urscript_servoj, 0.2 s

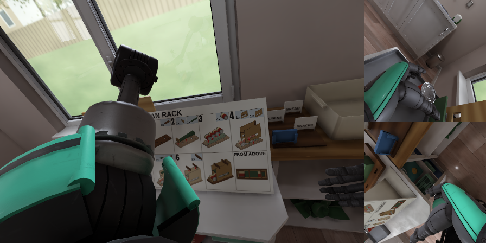R joints 71 -2 -47 59 79 -92 76, 498 165 120, -74 64 -21, 36 12 -92, 96, tips 15 -12 123, 21 106 124, 4 106 125, -13 107 122, -28 104 102. L joints 140 55 109 112 36 -40 -55, -81 755 137, -2 97 -23, 97 8 24, 95, tips 15 9 124, 21 -102 126, 4 -102 126, -13 -102 122, -27 -98 106. Torso joints 128. Base. Head 63 27. Camera 169 82 519, 26 80 -54, 86 -45 -26
servoj([1.2373, -0.0426, -0.8274, 1.0283, 1.3815, -1.5983, 1.3320]) # right
rq_move(0) # right
set_thumb([0.015, -0.012, 0.123]) # right
set_index([0.021, 0.106, 0.124]) # right
set_middle([0.004, 0.106, 0.125]) # right
set_ring([-0.013, 0.107, 0.122]) # right
set_little([-0.028, 0.104, 0.102]) # right
servoj([2.4479, 0.9513, 1.9049, 1.9547, 0.6285, -0.7030, -0.9647]) # left
rq_move(2) # left
set_thumb([0.015, 0.009, 0.124]) # left
set_index([0.021, -0.102, 0.126]) # left
set_middle([0.004, -0.102, 0.126]) # left
set_ring([-0.013, -0.102, 0.122]) # left
set_little([-0.027, -0.098, 0.106]) # left
set_torso([0.128])
set_base([0.000, 0.000, 0.0000])
set_head([1.1063, 0.4630])

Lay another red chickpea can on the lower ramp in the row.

servoj([2.3657, 1.0624, 1.9795, 1.9076, 0.5921, -0.9021, -0.9981]) # left
set_thumb([0.015, 0.009, 0.125]) # left
set_little([-0.028, -0.102, 0.104]) # left
set_base([0.000, 0.000, 0.0001])
